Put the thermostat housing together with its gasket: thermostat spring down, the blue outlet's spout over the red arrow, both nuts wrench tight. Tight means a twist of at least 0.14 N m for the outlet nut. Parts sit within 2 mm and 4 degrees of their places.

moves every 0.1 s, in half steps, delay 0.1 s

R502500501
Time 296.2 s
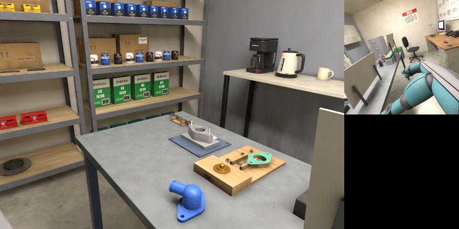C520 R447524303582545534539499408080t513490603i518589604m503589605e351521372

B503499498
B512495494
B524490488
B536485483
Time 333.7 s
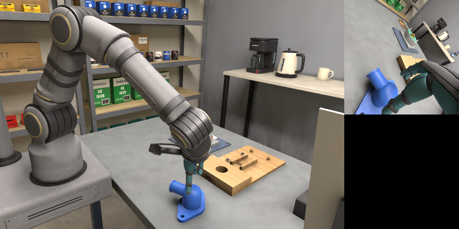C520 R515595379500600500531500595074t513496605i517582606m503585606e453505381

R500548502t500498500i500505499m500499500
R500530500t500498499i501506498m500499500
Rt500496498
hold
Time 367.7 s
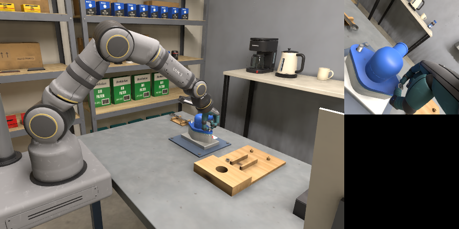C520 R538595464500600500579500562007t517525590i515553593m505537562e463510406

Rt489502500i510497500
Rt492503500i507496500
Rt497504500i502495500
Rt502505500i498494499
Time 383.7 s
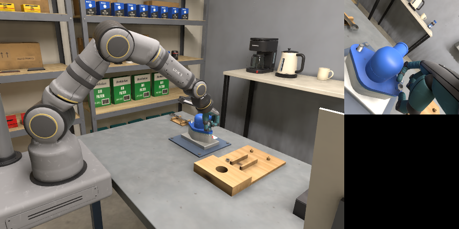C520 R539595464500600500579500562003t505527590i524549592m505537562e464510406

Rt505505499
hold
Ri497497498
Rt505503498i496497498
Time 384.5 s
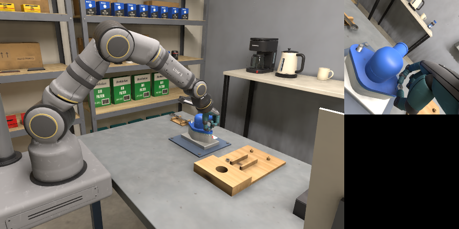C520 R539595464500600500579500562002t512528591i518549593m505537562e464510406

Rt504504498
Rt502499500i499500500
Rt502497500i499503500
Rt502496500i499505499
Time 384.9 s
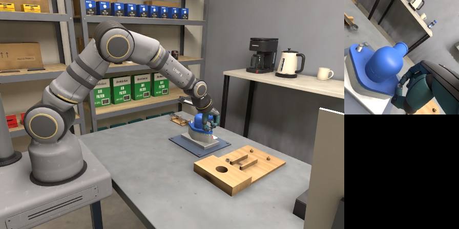C520 R539595464500600500579500562003t516527590i515550593m505537562e464510406

Rt499497500i500504499
Rt494499500i504501500
Rt490501500i509498500
Rt489502500i509496500
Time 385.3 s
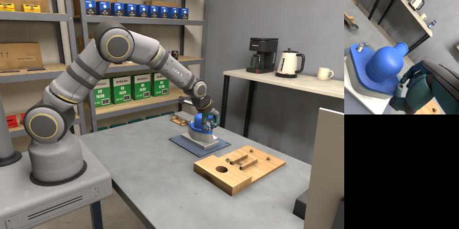C520 R539595464500600500579500562008t513525590i517554592m505537562e464510406

Rt493503500i505496500
Rt499505499i501495499
Rt503506499i497493498
Rt505506499i496493498
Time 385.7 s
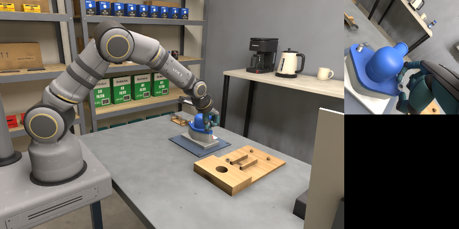C520 R539595464500600500579500562001t505528590i524548592m505537562e464510406

Ri497496499
Rt505503499
Ri496497498
Rt506502499i496497498
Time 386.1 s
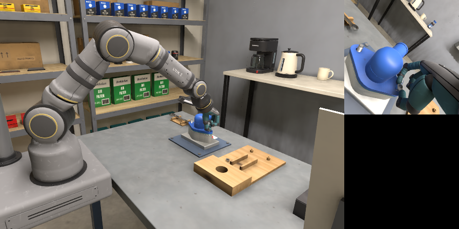C520 R539595464500600500579500562000t507529590i522547592m505537562e463510406

Rt506503499i495497498
Rt506503498
Rt506503498i497496498
hold
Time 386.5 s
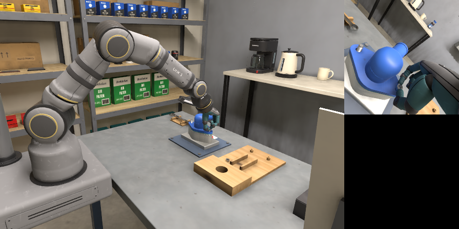C520 R539595464500600500579500562002t513528590i517549593m505537562e464510406

hold
Rt502498500i499502499
Rt502497500i499505499
Rt501496500
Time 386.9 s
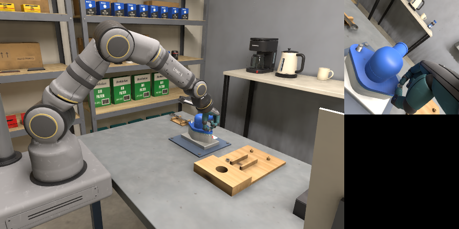C520 R539595464500600500579500562004t516527590i515550592m505537562e464510406

Rt496498500i503503500
Rt491500500i507499500
Rt489502500i510497500
Rt492503500i507496500
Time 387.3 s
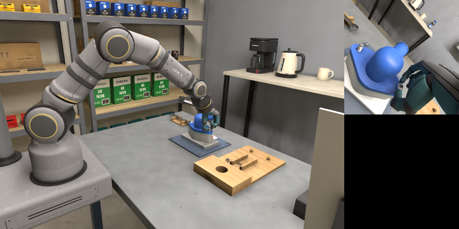C520 R539595464500600500579500562007t511525590i520553592m505537562e464510406

Rt497504500i502495500
Rt502505500i498494499
Rt504506499i496493498
Rt505504499
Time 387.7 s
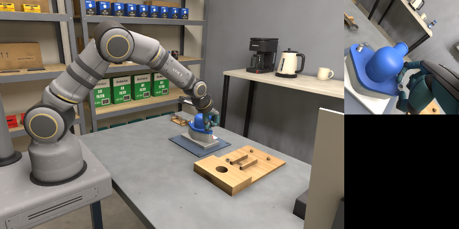C520 R539595464500600500579500562000t506530590i523547592m505537562e464510406

hold
Ri497497498
Rt505503498i496497498
Rt506503498i496497498
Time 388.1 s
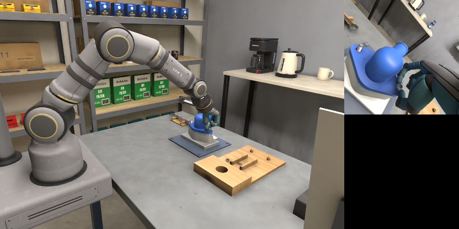C520 R539595464500600500579500562001t508529591i522547592m505537562e464510406

Rt507503498i496497498
Ri496496498
Rt505504498i497496498
Rt504504498
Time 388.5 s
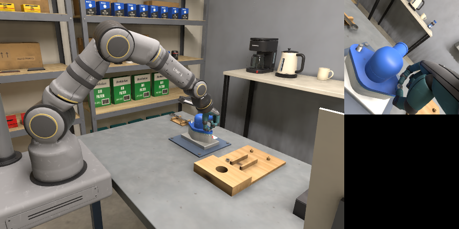C520 R539595464500600500579500562002t513528590i517549593m505537562e464510406

Rt502499500i499501500
Rt502497499i499504499
Ri499505499
Rt498497500i501503499
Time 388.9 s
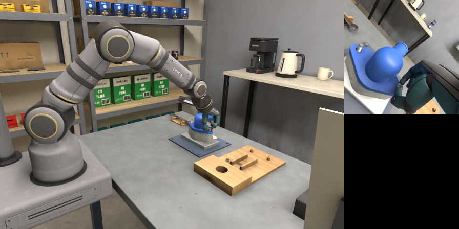C520 R539595464500600500579500562005t516526590i515552592m505537562e464510406

Rt493499501i505501500
Rt489500500i509498500
Rt490502500i509496500
Rt495503500i505495500
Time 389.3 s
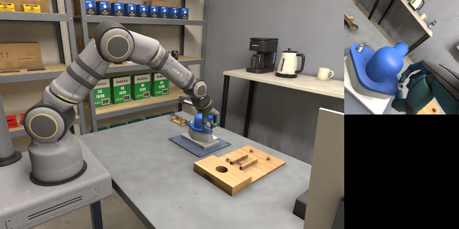C520 R539595464500600500579500562007t508525590i521553592m505537562e464510406

Rt500505500i500494499
Rt504507499i496493498
Rt505505499
hold
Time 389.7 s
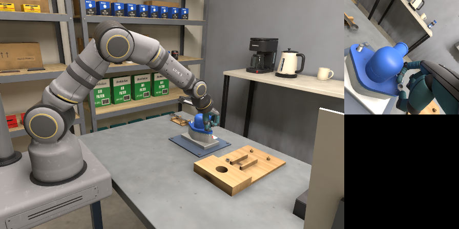C520 R539595464500600500579500562000t506530590i523547591m505537562e463510406

Rt505503499i497497499
R500502500t505503499i496497499
Rt506502498i496497498
Rt506503498i496497498
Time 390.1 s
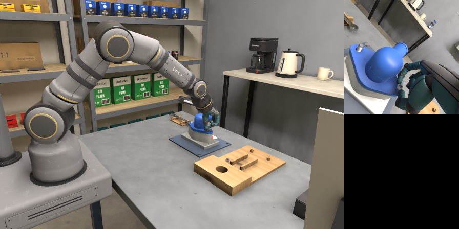C520 R539595464500600500579500562001t509529591i521548593m505537562e463510406

Rt506503498i496497498
Rt505504498
Rt504504498
Rt502499500i499500500
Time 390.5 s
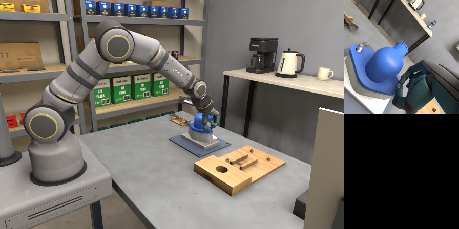C520 R539595464500600500579500562002t514528590i516549593m505537562e464510406

Rt502498500i499502500
Rt502496500i499505500
Rt500497500i500504499
Rt496498500i504502499
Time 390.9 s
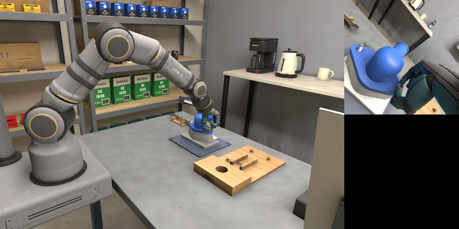C520 R538596464500600500579500562005t516526590i515552593m505537562e464510406

Rt491500500i508499500
Rt489502500i509496500
Rt492503500
Rt497505500i501495499
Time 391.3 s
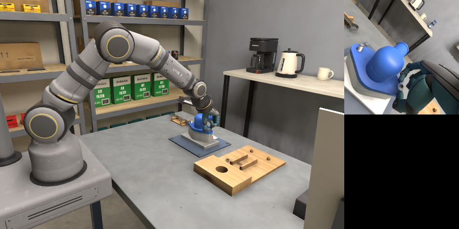C520 R538596464500600500579500562006t507526590i523551592m505537562e464510406

Rt502506500i497494499
Rt505507499i496493499
Rt505504499
Ri498497499
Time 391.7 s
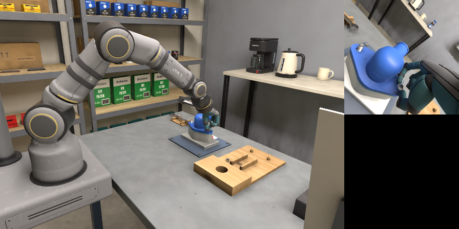C520 R538595464500600500579500562000t506530590i522547592m505537562e464510406

Rt505502499i497497498
Rt505502498i496497497
Rt506502498i496497497
Rt506503498i496497498
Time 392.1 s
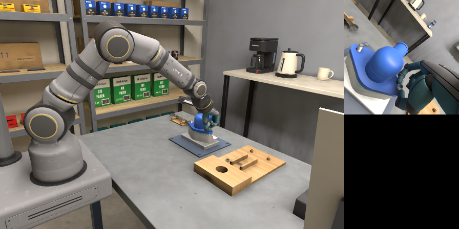C520 R539595464500600500579500562001t509528591i520548593m505537562e464510406

Rt506503498i496496498
Rt505504498
Ri499496498
Rt502498500i500501499
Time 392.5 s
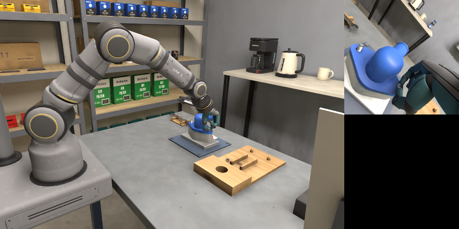C520 R539595464500600500579500562002t514528590i515549593m505537562e464510407

Rt502497500i500504499
Rt501496500i499504499
Rt497498500i502503500
Rt492499500i506500500
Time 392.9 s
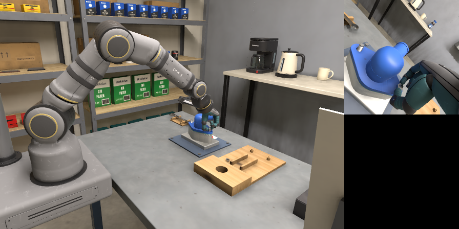C520 R538596464500600500579500562007t516525590i515553592m505537562e464510407

Rt489501500i509498500
Rt491502500i508497500
Rt496504500i504495500
Rt501506499i499494499
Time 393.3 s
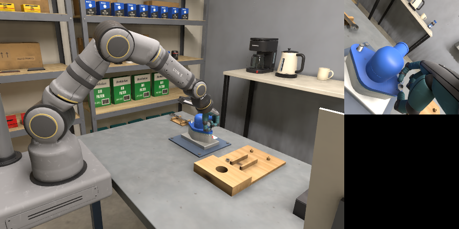C520 R538595464500600500579500562005t505526590i524551592m505537562e464510406

Rt504507499i496493498
Rt505505499
Ri497497499
Rt505503499
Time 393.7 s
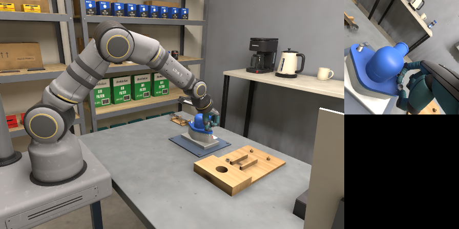C520 R538595464500600500579500562000t507530590i523547592m505537562e464510406

Rt505502499i496497498
Rt506502499i496497498
Rt506503498i496497498
Rt506503498i497496498
